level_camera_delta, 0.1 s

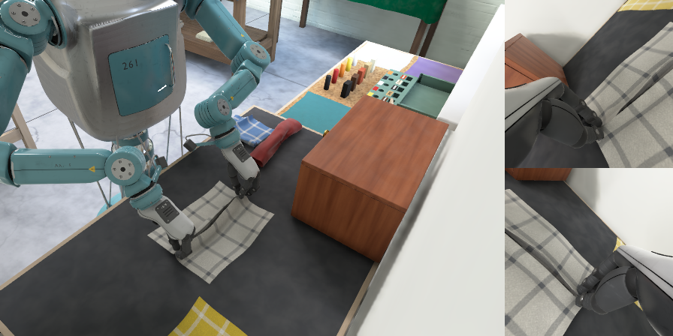R -117 654 456, 2 100 -1, 82 -2 -58, 0, tips 14 36 125, 20 51 126, 4 50 126. L 15 654 632, 2 100 -1, -81 3 59, 0, tips 15 -33 125, 22 -47 125, 4 -48 126. Base. Camera 687, 4 67 74, 100 -6 0

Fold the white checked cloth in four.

R500487500t503518494i499490496m501495498 L500488500500500500500t501483495i498509496m500505497 B500500500
